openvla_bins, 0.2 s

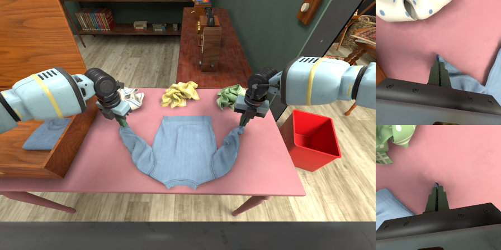R 231 -10 643, -1 62 79, 96 22 -16, 3. L -270 -7 641, 1 61 79, 93 29 -23, 2. Base. Head 0 52. Camera 536, 0 -62 -79

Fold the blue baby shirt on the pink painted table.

145 134 125 128 137 140 0 117 130 127 127 119 116 0 128 128 128 128 128
